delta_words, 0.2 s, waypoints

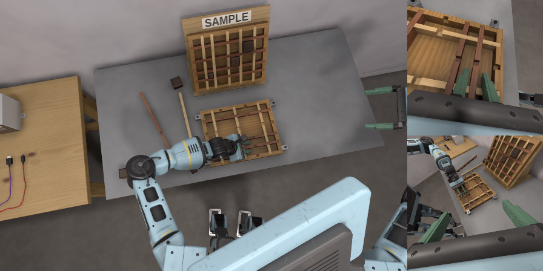R 545 763 263, -81 58 11, 16 3 99, 110. L 202 1088 192, 71 69 13, 18 0 -98, 27. Base. Camera 1113, 0 98 22, 100 0 0

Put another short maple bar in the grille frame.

R right 0 L right 0 tipaway 0 B500500500
